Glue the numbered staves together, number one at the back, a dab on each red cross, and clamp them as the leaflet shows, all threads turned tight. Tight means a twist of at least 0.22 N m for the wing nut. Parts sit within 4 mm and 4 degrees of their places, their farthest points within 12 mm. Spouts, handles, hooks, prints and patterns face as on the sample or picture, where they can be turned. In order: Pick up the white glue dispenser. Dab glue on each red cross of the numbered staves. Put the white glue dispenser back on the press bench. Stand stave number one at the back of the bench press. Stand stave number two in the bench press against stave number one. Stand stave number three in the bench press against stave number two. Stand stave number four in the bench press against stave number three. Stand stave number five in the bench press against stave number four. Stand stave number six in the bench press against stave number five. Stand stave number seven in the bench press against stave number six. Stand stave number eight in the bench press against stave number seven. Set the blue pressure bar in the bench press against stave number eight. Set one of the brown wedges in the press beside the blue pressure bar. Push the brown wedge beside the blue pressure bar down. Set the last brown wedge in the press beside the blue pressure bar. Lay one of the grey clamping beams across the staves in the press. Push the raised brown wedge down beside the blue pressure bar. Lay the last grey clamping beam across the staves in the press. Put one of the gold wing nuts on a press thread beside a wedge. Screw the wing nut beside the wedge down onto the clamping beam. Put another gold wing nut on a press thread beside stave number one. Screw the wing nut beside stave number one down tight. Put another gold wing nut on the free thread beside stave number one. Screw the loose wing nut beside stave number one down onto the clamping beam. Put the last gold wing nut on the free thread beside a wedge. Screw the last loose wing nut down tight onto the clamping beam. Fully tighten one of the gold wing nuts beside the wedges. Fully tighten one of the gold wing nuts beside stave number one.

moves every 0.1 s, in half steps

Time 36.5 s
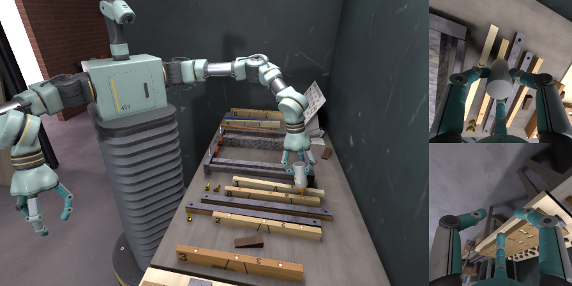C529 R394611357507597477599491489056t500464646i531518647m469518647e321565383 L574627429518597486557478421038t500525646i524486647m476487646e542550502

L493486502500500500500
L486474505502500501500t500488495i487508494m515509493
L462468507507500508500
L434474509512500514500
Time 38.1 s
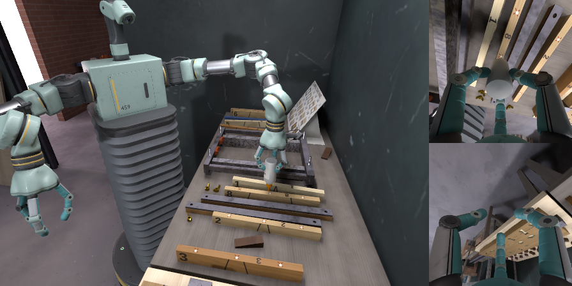C529 R394611357507597477599491489056t500464646i531518647m469518647e321565383 L547623432500600500559500420038t500525646i524486647m476486646e541545500

L396486528
L389494530
L398504527
L417514522
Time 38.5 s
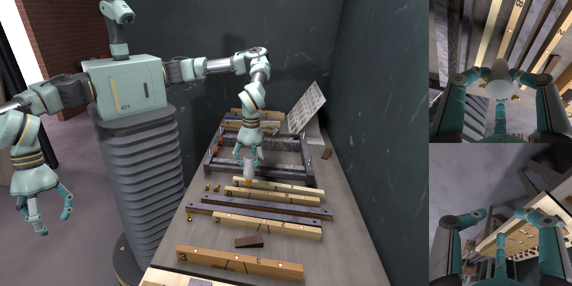C529 R394611357507597477599491489056t500464646i531518647m469518647e321565383 L527622436501600500559500420038t500525646i524486647m476486646e541543503

L451520513
L478520506
L495512504
L499502504
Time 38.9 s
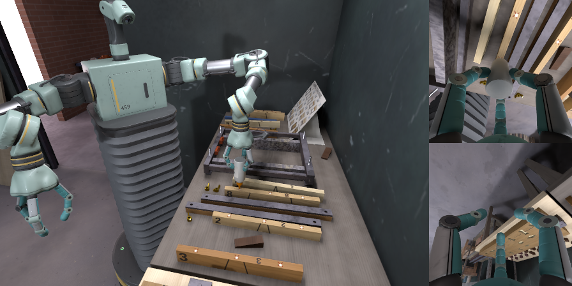C529 R394611356507597477599491489056t500464646i531518647m469518647e321565382 L521626438500600500560500420038t500525646i524486647m476486646e541546502

L500484503
L500470503
L499460502
L499460502e496474499
